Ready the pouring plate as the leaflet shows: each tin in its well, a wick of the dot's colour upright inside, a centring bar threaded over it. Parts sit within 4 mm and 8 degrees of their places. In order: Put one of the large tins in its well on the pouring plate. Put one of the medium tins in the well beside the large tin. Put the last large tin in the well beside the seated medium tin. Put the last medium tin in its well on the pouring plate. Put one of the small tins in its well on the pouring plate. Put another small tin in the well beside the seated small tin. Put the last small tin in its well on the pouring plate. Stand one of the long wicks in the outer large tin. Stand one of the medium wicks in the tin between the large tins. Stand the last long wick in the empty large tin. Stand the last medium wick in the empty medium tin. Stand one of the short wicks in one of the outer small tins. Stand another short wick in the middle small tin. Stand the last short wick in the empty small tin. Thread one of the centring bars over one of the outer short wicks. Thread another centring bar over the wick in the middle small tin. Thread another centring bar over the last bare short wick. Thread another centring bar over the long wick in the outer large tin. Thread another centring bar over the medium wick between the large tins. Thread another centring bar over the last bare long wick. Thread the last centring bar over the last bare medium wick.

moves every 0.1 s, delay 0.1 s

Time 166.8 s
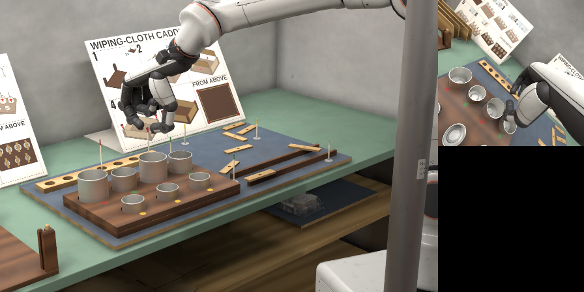C520 R462621607496600503420495559009t524543654i525585656m509562605r486557593l470555584e587539548

R487500508501502502500t500501501i500501501r500500501
R486500508501502502500t500501499i500498499m500500499r500501499l500500499
R487500508501502501500t500502500i499500500m501500500r500501500l501500500
R487500508501502501500t500502499i499498499m500500499l500500499
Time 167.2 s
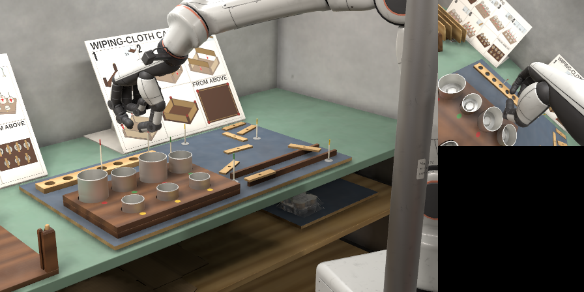C520 R455621611495600504421493561005t524547655i526584657m509562606r486557593l470555585e581541551

R487500508501502502500t500504499i500497499m500500497r500500497l500501497
R487500508501502502500t500501500i500501500m500500501r500500501l500500501
R487501508501503501500t500500501r500500501l501500501
R487501508501503501500
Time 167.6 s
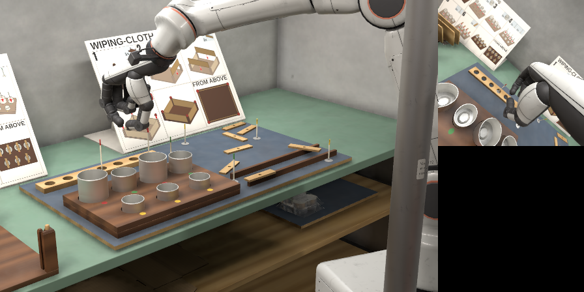C520 R449621615494600505423492564000t524550654i526582656m509561603r486557592l469556583e575543553

R487501508502503502500
R489501507502503502500
R490502506501503502500
R489502507501502501500
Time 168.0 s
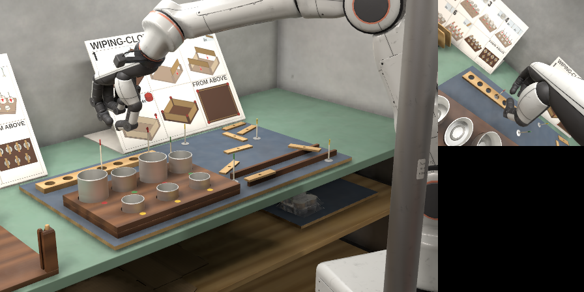C520 R443622619493599507427490567003t524549655i525585656m509562606r486557594l470556585e569545555

R488502508
R488504507
R489506507
R490508506
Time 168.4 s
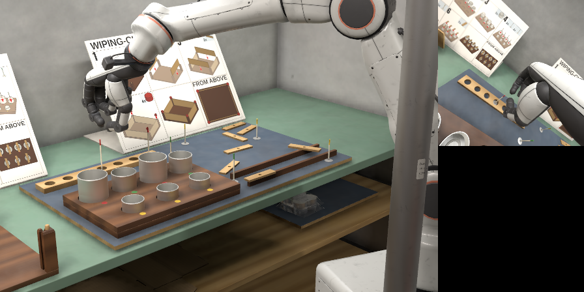C520 R437624622493599508428489568003t524549655i525585656m509562606r486557594l470556585e564548558

R493509505
R497507502
R500504501
hold
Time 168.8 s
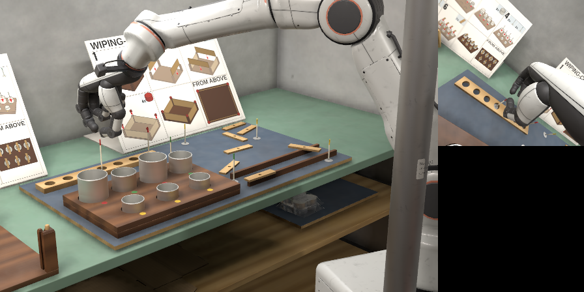C520 R434628624493599508428489568003t524549655i525585656m509562606r486557594l470556585e560550559

hold
R501499499
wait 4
R502498499
hold
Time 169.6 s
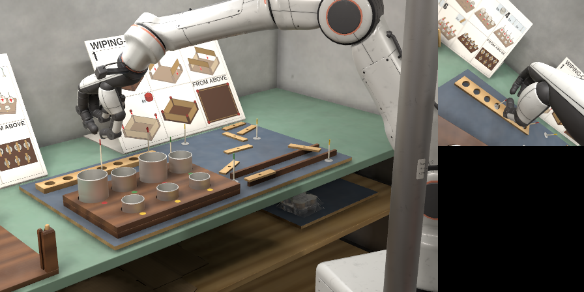C520 R434629624492599508428489568003t524549655i525585656m509562606r486557594l470556585e560550559

hold
hold
R501506499
R501512499
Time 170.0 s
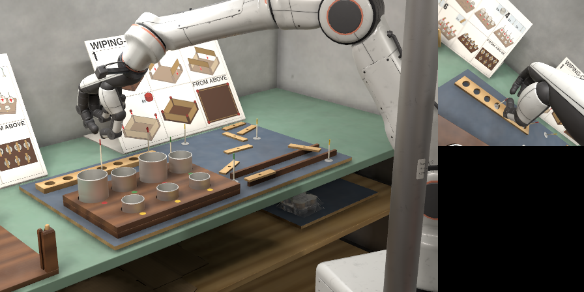C520 R434629624492599508428489568003t524549655i525585656m509562606r486557594l470556585e560550559

R500516499
R500513500500501501500
R501508500
hold
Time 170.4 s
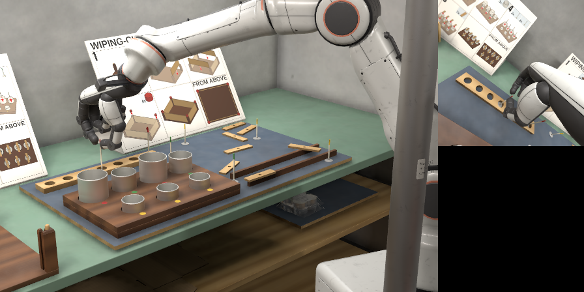C520 R434635624492599508429489569003t524549655i525585656m509562606r486557594l470556585e559551560

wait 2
Rt500503500i500498500
R501500499t500505500i500495500
Rt500505500
Rt500504500i501495500
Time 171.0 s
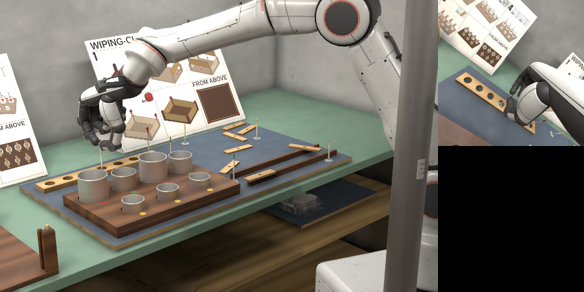C520 R434636624492599508429488569000t524552655i525583657m509561606r486557594l470556585e559551560

Rt500503500i501495500
R502497500t500503500i501495500
R502492500t500504500i500495500
R501485499t500500499i500499499m499500499
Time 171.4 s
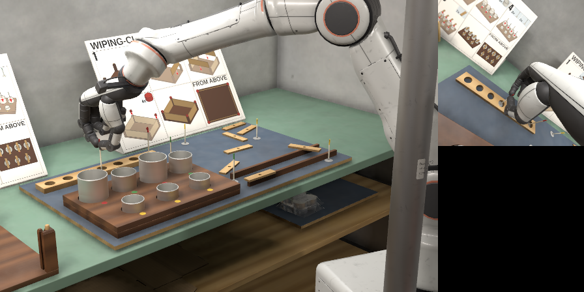C520 R434636624492599508429488569000t524556655i527578657m509561606r486557594l470556585e559551560

R501478492t500502498i500497498m500500497r500500497l500500498
R502473483t501505496i501495496m500499495r500500496l500500496
R504473470500501500500m500500495r500500496l501500496
R505475459500502500500t501506498m500500495r500500496l501501496
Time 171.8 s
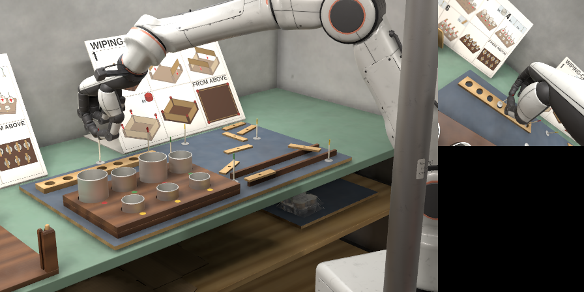C520 R434628620491599508429488569000t524556654i526576656m509561603r486557591l470556583e561549558

R505479452500503499500m500500495r500500496l501501496
R504481450500503499500m500500496r500500496
R504484450499503499500m500500496r500501496l500501497
R505485452499503499500i501495498m500500496r500501496l500501497
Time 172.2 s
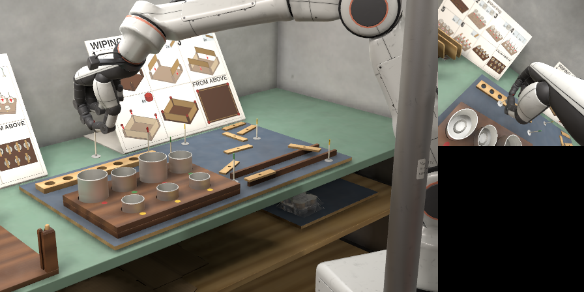C520 R435618601491599509432488572000t525557654i526576656m509561597r486557586l470557578e567545550

R505488453
R504494459500502499500m500501496r499501496l500501497
R503502471
R502506482
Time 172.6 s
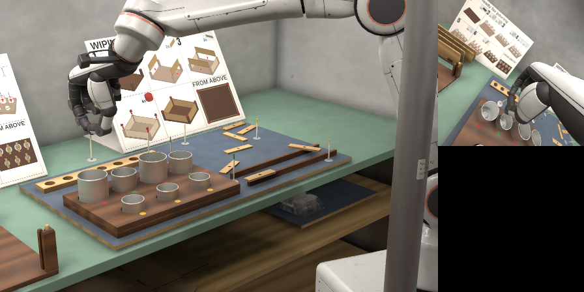C520 R437613582492599509435488575000t525557654i527576656m509562592r486558582l470558574e571543544

R501507492m500502498r500502499l500501499
R501505497
hold
hold
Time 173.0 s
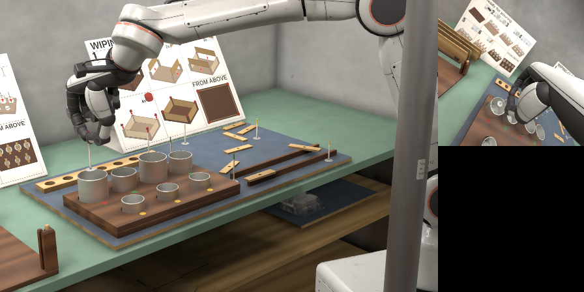C520 R437616577492599509435488575000t525557654i527576656m509564589r486560580l469559572e570544543

hold
R501503500
R502506500
R502508500
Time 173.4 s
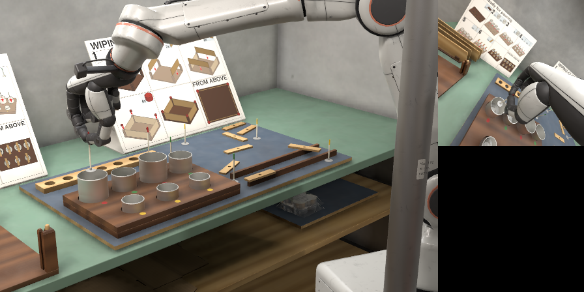C520 R437616577492599509435488575000t525557654i527576656m509564589r486560580l469560572e570544543

R502507500
R501511500
R501516500
R501521500499500500500
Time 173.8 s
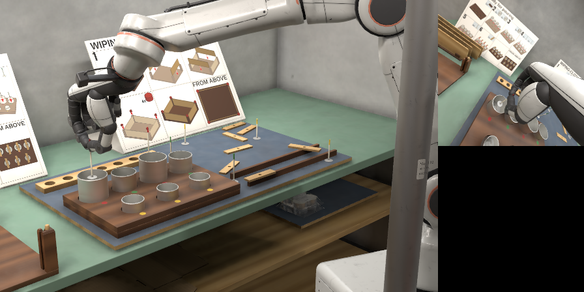C520 R437621577492599509435488575000t525557654i527576656m509564589r486560580l469560572e570544543

R501523500
R502520500
R501514500
R501507500
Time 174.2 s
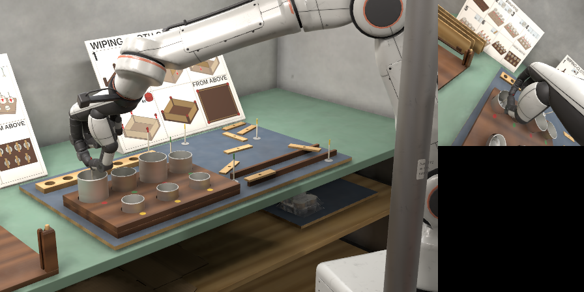C520 R437630577493599508435489575000t525557654i527576656m509564589r486560580l469560572e568544544

R501504500
hold
hold
hold
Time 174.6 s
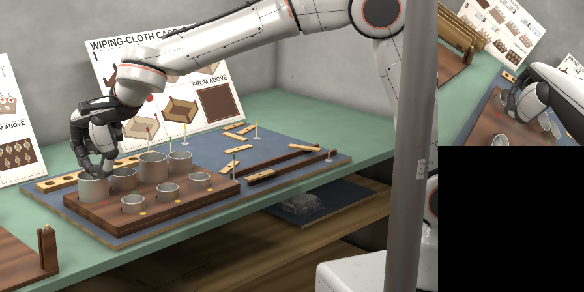C520 R437633577493599508434489575000t525557654i527576656m509564589r486560580l469560572e568545544

R501499500500498500500t500502499i500497499
R501499500500497500500t500501500i500499500
Rt500499500i500501500
Rt500498500i500502500
Rt500498499i500502499
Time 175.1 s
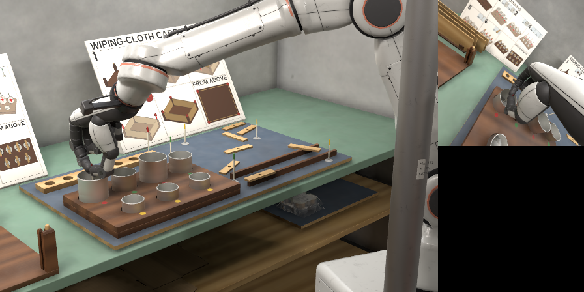C520 R437633577493599508432489573000t524556655i526577657m509564589r486560580l469560572e568544544

Rt500497500i500503500
Rt500494500i499506500m500498506r500500504l501497503
R501498500m500497510r500498505l501497505
R501492500m500497511r500496506l501497508
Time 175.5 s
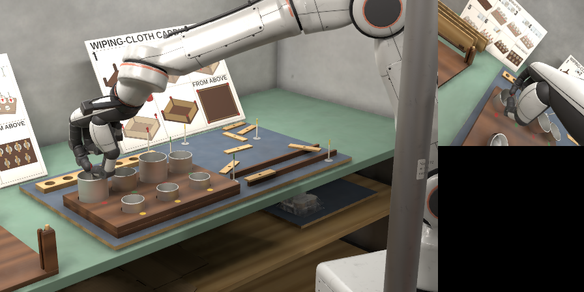C520 R437633577493599508433489573000t524551654i526582657m509563592r486560582l469558574e568544544

R502485501m499500509r500498507
R506477509m499501506r500499506
R511475518m500500503r500501505l500500502
R518481531500501500500m500500503r500500503l500500503
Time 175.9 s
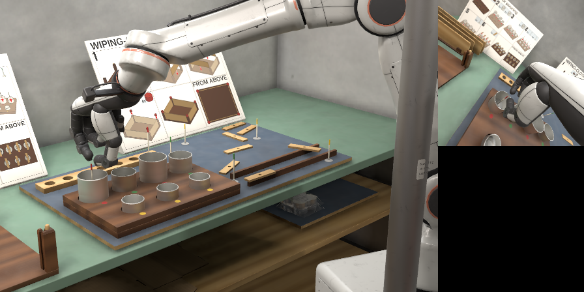C520 R439626579492599508433489573003t524549654i525585657m509562603r486557590l470556581e570544544

R523492540500503500500r500500503
R526499544500503500500l501500502
R526502544500503500500l501500501
R526502543
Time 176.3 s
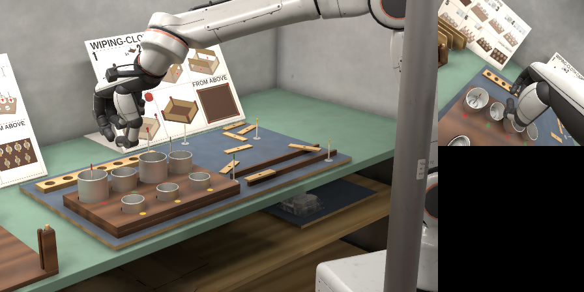C520 R449623596493599508435489575003t524549654i525585657m509561605r486557593l470556584e577541546

R525502543501503500500l500500501
R526502543501503500500
R526503543501503500500
R526504543501503500500
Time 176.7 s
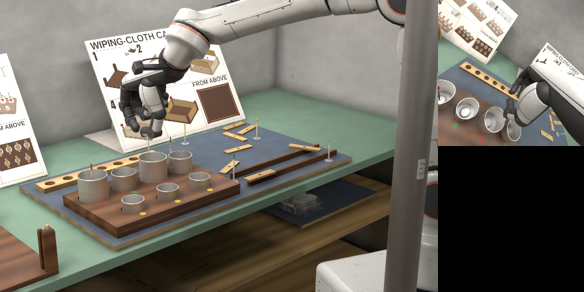C520 R460624615493599508438489577003t524549654i525585657m509561605r486557594l470556585e582540549

R525505542501503500500
R523508539501503500500
R520510533
R514511523
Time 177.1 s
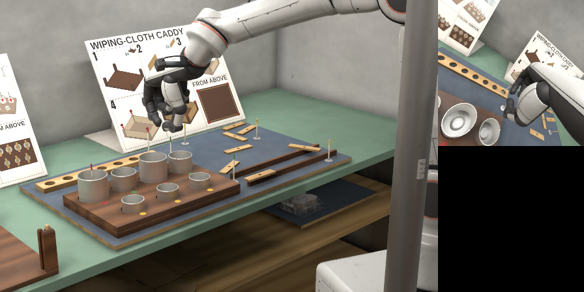C520 R470628633493599508441489580003t524549654i525585657m509561605r486557594l470556585e584540552

R508511512
R504508504
R502505501
hold
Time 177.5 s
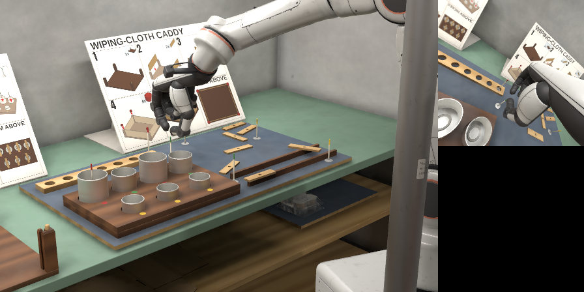C520 R473632638493599509441489580003t524549654i525585657m509561605r486557594l470556585e583541554

R501500499
hold
hold
R501505500
R501512500
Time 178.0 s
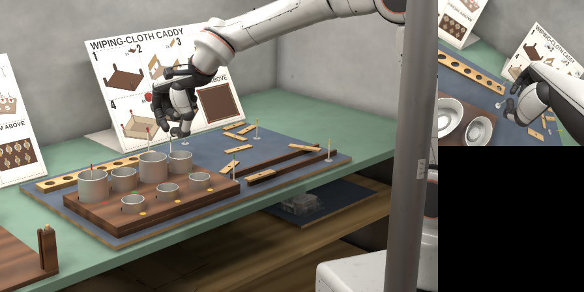C520 R473632638493599509441488580003t524549654i525585657m509561605r486557594l470556585e583541554

R501515500
R501513500500500500500
R502507499
R501502499
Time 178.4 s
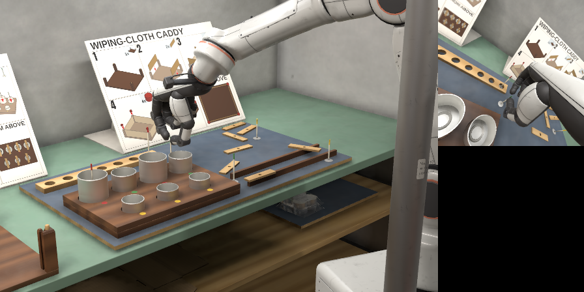C520 R473638638493599509441489580003t524549654i525585657m509561605r486557594l470556585e581541555

hold
R501499500
Rt500503500i500497500
R501500500t500505500i500495500
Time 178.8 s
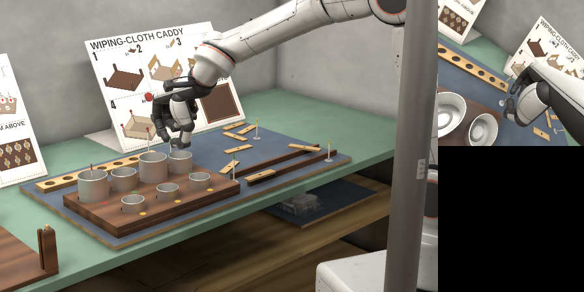C520 R473639638493599509441489580003t524549654i525585657m509561605r486557594l470556585e581541555

Ri501495500
Rt500503500i501495500
Rt500503500i501495499
Rt500503500i500495500
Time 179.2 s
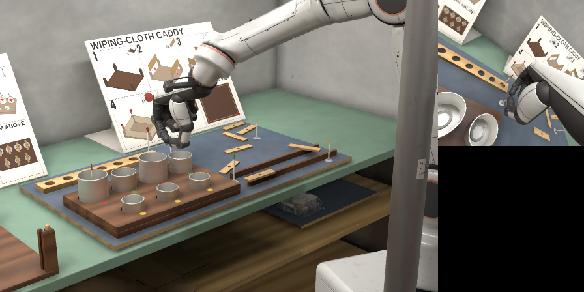C520 R473639638493599509441489580000t524554654i526579657m509561605r486557594l470556585e581541555

Rt500503500i500495500
R501493500t500499500i500499500
R501485499t501501499i501498498m500501498r500500498l501500498
R500475497t501504497i501496496m500500495r500500496l501500496
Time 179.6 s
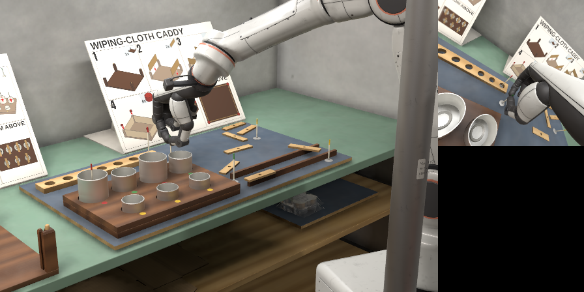C520 R473638638493599509441489580000t524555655i526577657m509561605r486557594l470556585e581541555

R499467493t501506497i501495497
R494464483m500500495r500500496l501501496
R488467470m500500495r500500496l501501496
R483474460500498500500r499500496
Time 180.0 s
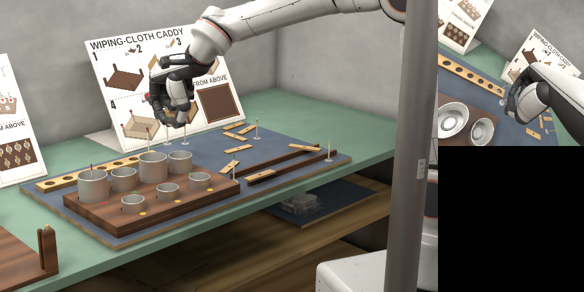C520 R470624632493599509441488580000t525556654i527576656m509562599r486557589l470556580e585540552

R482483456499497499500m500500496r499501496l500501497
R481488453499497500500m500500496r500501496l500501497
R480492453500497500500
R480495451499496500500m500500496r500501496l500501497
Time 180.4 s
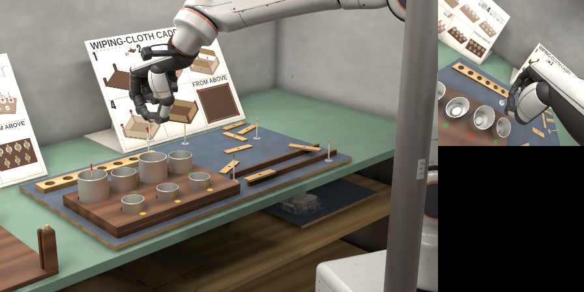C520 R462617613493599509438488578000t525556654i527576656m509562594r486557584l470558576e586539548

R480498452499496500500
R482503457499497500500m500501497r499502498l500501498
R485509463
R491512476m500502499r499502499l500501499
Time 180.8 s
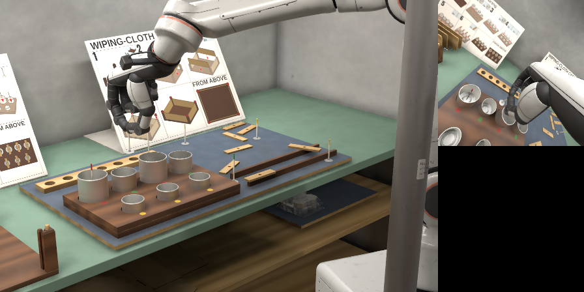C520 R453618594493599509435488575000t525556654i527576656m509562590r486559581l469559573e584540545

R496513489
R499510497
R500506499
hold
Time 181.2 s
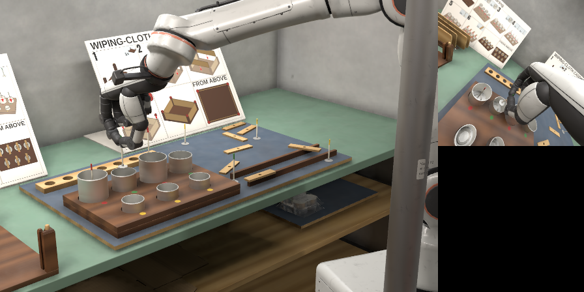C520 R451622589493599509435489575000t525556654i527576656m509564589r485560580l469560572e581540545

hold
hold
R502503500
R502506500
R502507501
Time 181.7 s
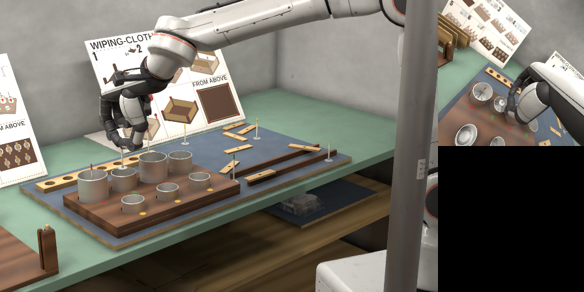C520 R451623589493599508435489575000t525556654i527576656m509564589r485560580l469560572e581540545

R501508501
R501514500
R502519500500499500500
R501519500
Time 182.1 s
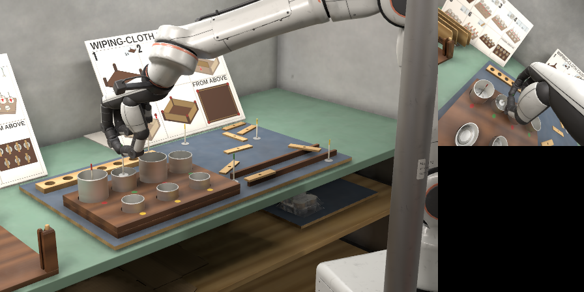C520 R451628589493599508435489575000t525556654i527576656m509564589r485560580l469560572e580541545

R501515500
R501511500
R501505500
hold
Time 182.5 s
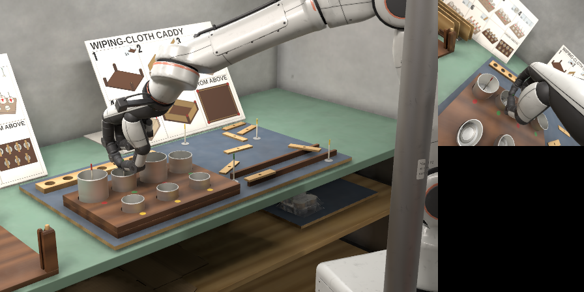C520 R451635589493599508434489574000t525556654i527576656m509564589r485560580l469560572e578541545

hold
hold
R501499500500499500500t500502499i500498499
R501499500500498500500t501500500i500499500
Rt500499500i500501500
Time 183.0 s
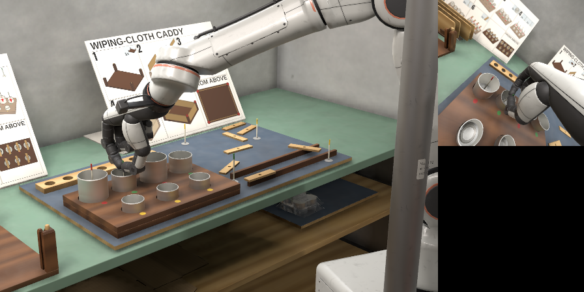C520 R451636589493599508433489574000t524556654i527576656m509564589r485560580l469560572e578541545

Rt500498500i500502500
Rt500498500i500503500
Rt500497500i500503500
Rt500495500i499506500m500499506r500499502l501497503
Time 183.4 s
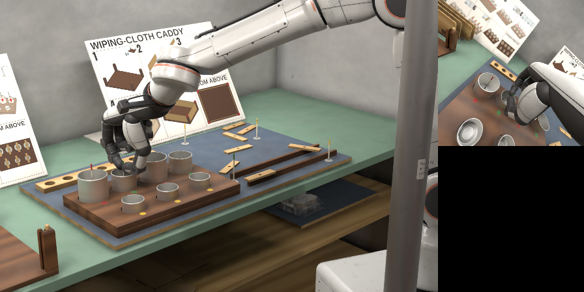C520 R451636589493599508433489573000t524553654i527578656m509564589r485560580l469560572e578541546

R501498500t500497500m500499508r500498509l500498504
R501492500t500498500m500500508l501497508
R501484501m500500505r500499505l500499505
R502471504r500500503
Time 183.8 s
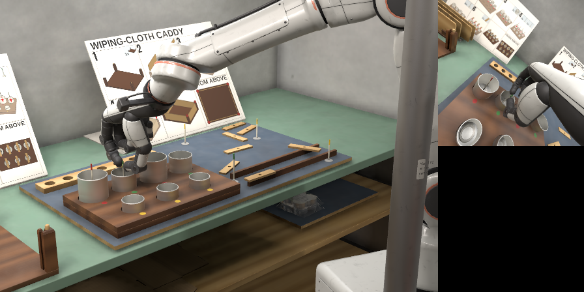C520 R451634589493599508433489573003t524550654i526584656m509563598r486558588l469556579e579541545

R502464511m500500503r500500503l501500502
R504473527t500500501m500500503r500500503l501500502
R506487542m500500503r500500503l501500502
R507497551m499500503l500500503
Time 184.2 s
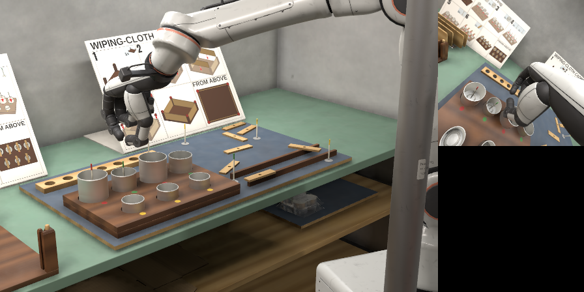C520 R452622597493599508433489573003t524549655i526584656m509563601r486558591l469556582e582540546

R507499551500501501500r500499502
R508500552m500500502
R508500552m500499502l501499501
R507500552
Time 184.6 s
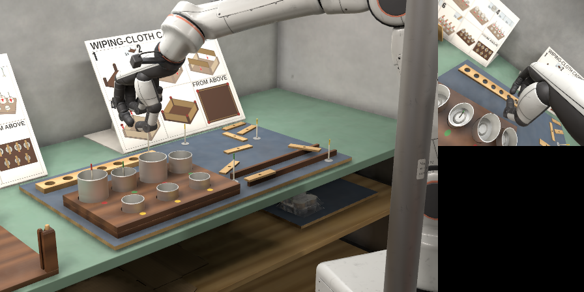C520 R455622620493599507433490574003t524549655i526584657m509562604r486557594l469556584e579541551

R507500550501501500500
R507503547
R506507539501501501500
R505511526
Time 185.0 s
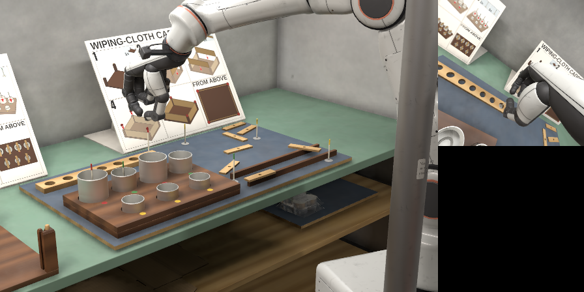C520 R458623641493600507433490574003t524549655i526584657m509562605r486557594l470555585e575544558

R503512511
R501509503
R501506500
hold
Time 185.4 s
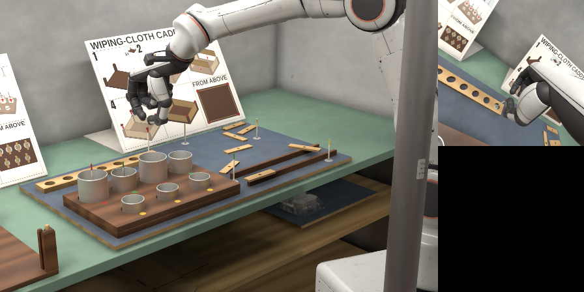C520 R459628646493599508434489574002t524549655i526584657m509562605r486557594l470555585e572545562

R501500499
hold
hold
R501505499
R501512499501501500500
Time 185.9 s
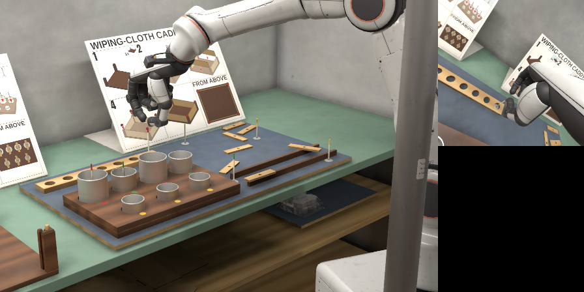C520 R459629646493599508434489574003t524549655i526584657m509562605r486557594l470555585e572545562

R501515499
R501514499
R501508499
hold
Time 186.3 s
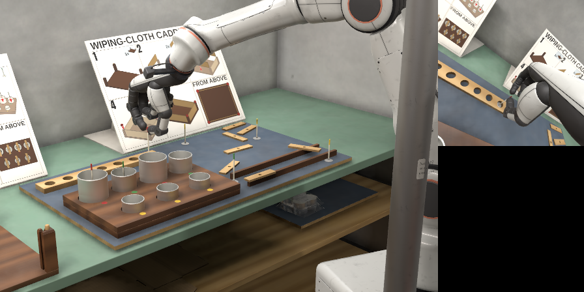C520 R459635646493599509435489575003t524549655i526584657m509562605r486557594l470555585e571546562

hold
Rt500503500i500497500
R501500500t500505500i500495500
hold
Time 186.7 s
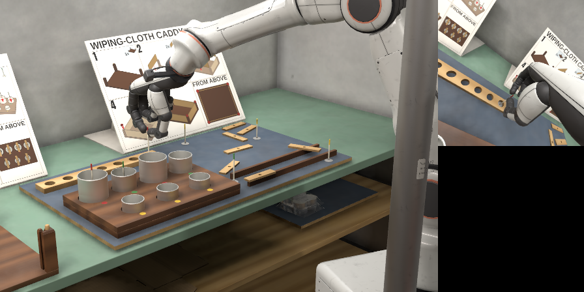C520 R459636646493599509435488575000t524551655i526583657m509562605r486557594l470555585e571546562

Rt500504500i500495500
Rt500504500i501495500
R501498499i501495500
R501492499t500504500i501495500
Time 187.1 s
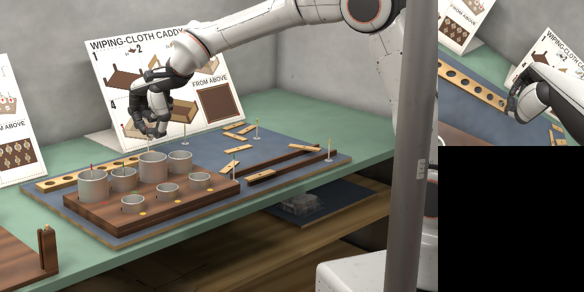C520 R459636646493599509435488575000t524556655i526578657m509561605r486557594l470555585e571546562

R501485498t500501498i500498498l500500499
R502478493t500503497i500496497m500500497r500501497l500501497
R504474486t501505496i501495496m500500495r500500496l501501496
R506473473r500500496
